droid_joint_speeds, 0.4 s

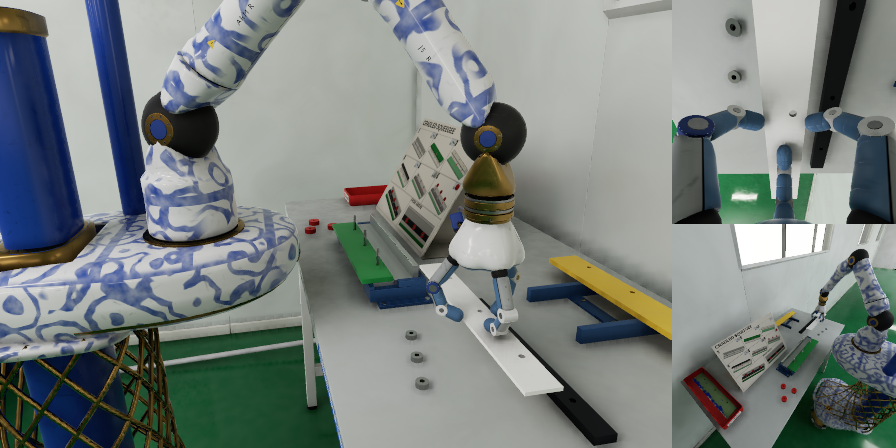R joints 29 39 -4 106 5 35 -6, 447 -240 76, 1 1 -100, 86 -51 0, 42, tips 0 -32 133, 27 18 133, -20 12 130. Torso joints 576. Base. Camera 165 -772 406, 16 94 -30, 98 -18 -4

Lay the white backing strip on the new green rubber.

[-0.46, -0.34, -0.02, 0.43, 0.00, -0.09, 0.43, 0.81, 0.000, 0.000, 0.000, 0.000, 0.000, 0.000, 0.000, 0.000, 0.000, 0.000, 0.000, 0.000, 0.000]
